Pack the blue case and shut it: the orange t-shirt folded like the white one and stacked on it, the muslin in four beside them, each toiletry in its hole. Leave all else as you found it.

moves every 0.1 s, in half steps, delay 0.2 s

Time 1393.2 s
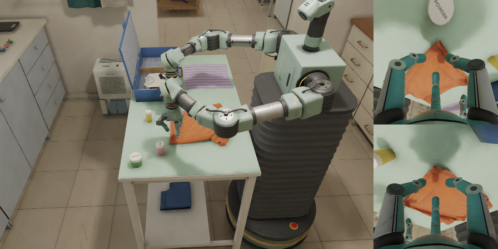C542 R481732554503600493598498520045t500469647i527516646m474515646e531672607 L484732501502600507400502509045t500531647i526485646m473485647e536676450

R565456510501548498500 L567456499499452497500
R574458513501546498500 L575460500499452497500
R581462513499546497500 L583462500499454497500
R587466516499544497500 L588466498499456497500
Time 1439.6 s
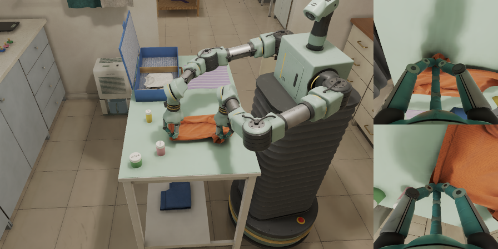C542 R482743504495600493600504491001t500493648i507505647m493507648e524679567 L539740499500600504429503430002t500507648i508495649m490494648e559673431

hold
hold
hold
hold
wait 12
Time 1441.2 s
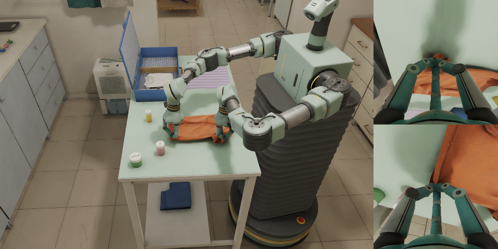C542 R482743504495600493600504491000t500493648i506504647m493507648e524679567 L539740499500600504429503430002t500507648i508495649m490494648e559673431

hold
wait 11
R502496504497500501500 L502492508497498501500
R502492508494500499500 L501488517493498500500
R503490514491500499500 L502484527488500500500
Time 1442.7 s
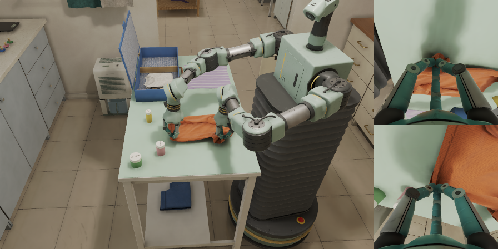C542 R482743504495600493600504491000t500493648i504503646m494507648e524679567 L539740499500600504429503430002t500507648i508495649m490494648e559673431

R503490518487500499500 L500484533487500499500
R501490522485498498500 L501484540484500499500
R500492523483498497500 L500484545484500499500
R501492524480498497500 L500486549481500500500
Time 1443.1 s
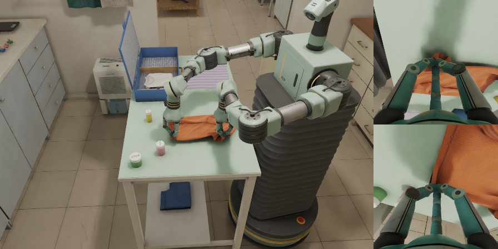C542 R482742506496599487600503491000t500493648i504503646m494507648e524679571 L539738503500600498429499429002t500507648i508495649m490494648e556669436

R502496527480500497500 L502490550479500499500
R501496529479500496500 L502492553479500499500
R501498529479500496500 L502496553479500499500
R501502529479500496500 L502502550479500499500e480494596
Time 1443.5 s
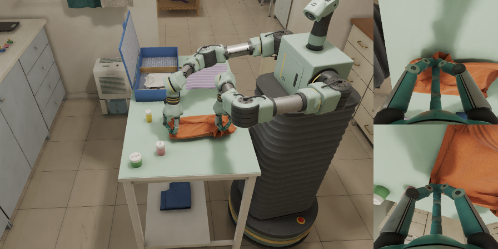C542 R481742509497597477600501492000t500493648i504503646m494507648e523682580 L539736511501599487429491430002t500507648i508495649m491494648e550663449

R503504530480500497500 L501508548479500499500
R501506529482500496500 L500514545479500499500
R501512529483500497500 L501518543481500500500
R501514524484498495500 L502520539483500501500
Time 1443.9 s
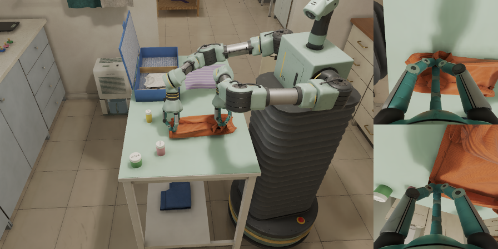C542 R481742514499594466600498492000t500493648i504503646m494507648e524685589 L539737519502597476429484431002t500507648i508495649m491494648e547660465

R502514523486498496500 L502520534486500500500
R502512520488500497500 L502518527488500500500
R502510515491500499500 L503516521490500501500
L503510514493500500500
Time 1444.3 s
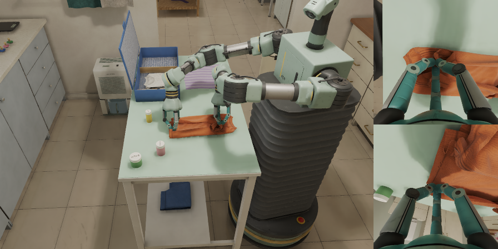C542 R481745518502591458600495493000t500493648i504503646m494507648e526689595 L539740525502594466429477433002t500507648i508495649m491494648e546661478

R504500505497500501500
hold
hold
hold
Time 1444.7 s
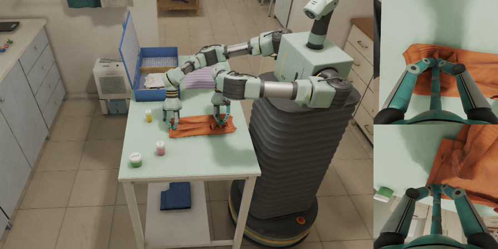C542 R481746520502589455600494493000t500493648i504503646m494507648e528691598 L539742527502593462429475434002t500507648i508495649m491494648e546662485

hold
hold
R502498497
R503498495 L502498497
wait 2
R504496498 L504496498
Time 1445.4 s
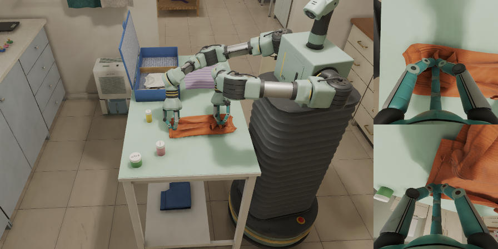C542 R481746520502589455600494493000t500493648i504503646m494507648e528691598 L539742527502593462429475434002t500507648i508495649m491494648e546662485

hold
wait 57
R502498501 L502502501
R503500502 L502506504
R502502504 L502512508
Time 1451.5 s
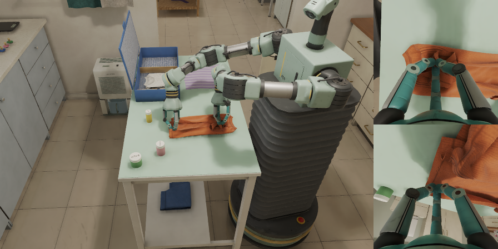C542 R481746519502589455600494493000t500493648i504503646m494507648e528691598 L539742527502593462429475434002t500507648i508495649m491494648e546662484

R503504507 L503514511
R503504507 L503514511
R503504507 L502510508
L502506504
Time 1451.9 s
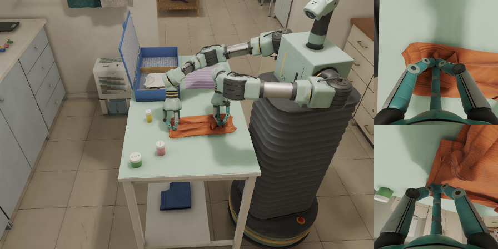C542 R481747520502589455600494493000t500493648i504503646m494507648e528692598 L539744528502593462429475434002t500507648i508495649m491494648e547664486

hold
hold
L503498499
hold
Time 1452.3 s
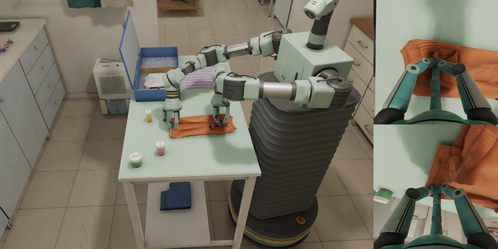C542 R481747521502589455600494493000t500493648i504503646m494507648e528692599 L539746530502593462429475434002t500507648i508495649m491494648e547665487

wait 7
R503496499t500509495i494496496m509491493 L503496499t500491495i488508492m512507493
R502494501t500498498i503501499m499497497 L502494501t500502497i498502496m502501496
R502494504t500486499i514507501m488503499 L502494504t500514499i510495498m491495498
R502492504t500484499i517509501m485507499 L502494504t500517499i514492499m488493499
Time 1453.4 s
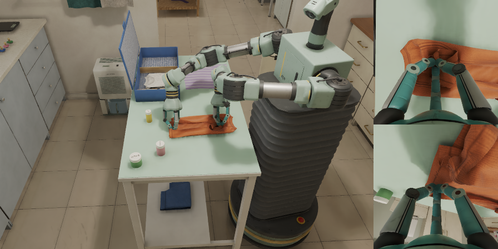C542 R481747521502589455600494493000t500493648i504503646m494507648e528692599 L539746530502593462429475434002t500507648i508495649m491494648e547665487

R502494504t500486500i514508501 L502494504t500515500i515491500m487492500
R502492504 L502494504t500507500i508495500m493496501
R502494504 L502494504
R502494504 L502494504
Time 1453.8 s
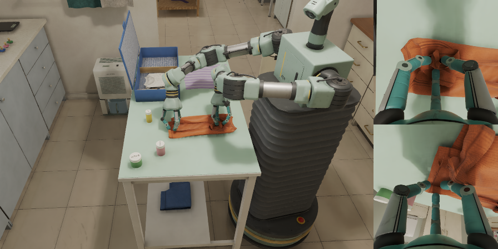C542 R481747521502589455600494493028t500478647i519511646m481511646e528692600 L539745530502593462429475434029t500523647i519489647m481489646e547665488

R503494502 L502492504
R503494502 L502492504
R505492503
R504494505 L501494503
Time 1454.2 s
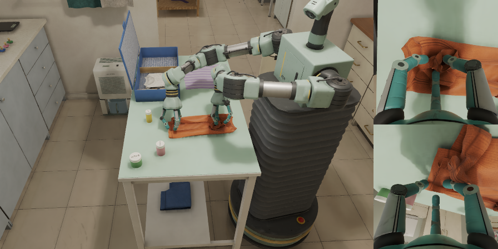C542 R481746522502589455600494493035t500475647i522513646m478513646e528692600 L539745531502593462429475434036t500526647i522487647m478487647e547664489

R502494504 L502494504
R502494504 L502494504
R502494504 L502494504
R502492504 L502494504
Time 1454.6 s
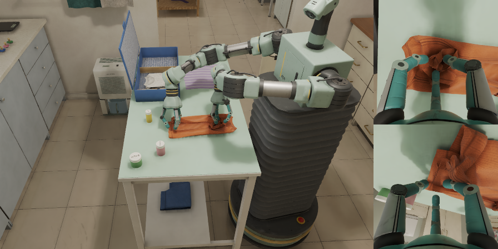C542 R481746523502589455600494493035t500475647i522513646m478513646e528691601 L539744532502593462429475434036t500526647i522487647m478487647e547664489

hold
hold
hold
hold
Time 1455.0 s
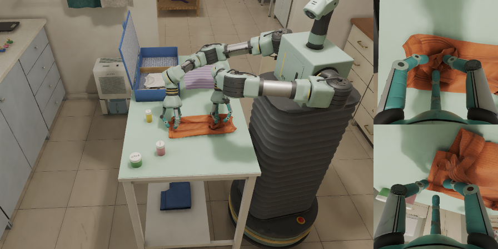C542 R481745524502589455600494493035t500475647i522513646m478513646e528691602 L539744533502593462429475434036t500526647i522487647m478487647e547664490

hold
R503492502 L502492504
R504486505 L502486508
R504480509 L501478513
R503476514 L501474513
R501470517 L503472511
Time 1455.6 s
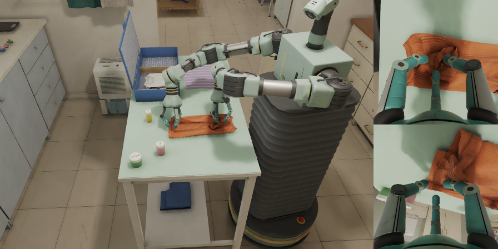C542 R481744524502589455600494493035t500475647i522513646m478513646e528691602 L539743534502593462429475434036t500526647i522487647m478487647e547663491

R502466520 L503468507
R503460521504504498500 L502464501507500500500
R506458525509508496500 L503458495513502501500
R514452527515514495500 L503454483521502501500
